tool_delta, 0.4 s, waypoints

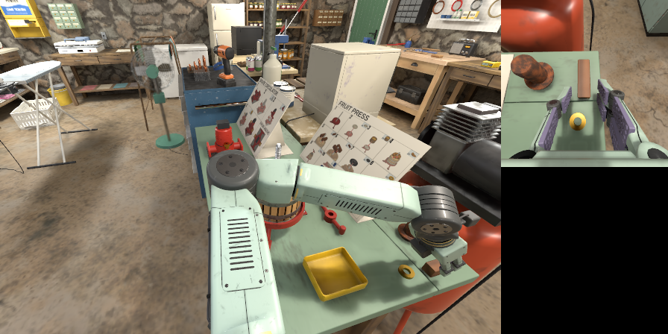R 461 490 310, 56 82 14, 24 0 -97, 44. Base. Camera 564, 0 58 82, 100 0 0

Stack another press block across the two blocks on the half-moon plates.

R483498537500500499496 B500500500
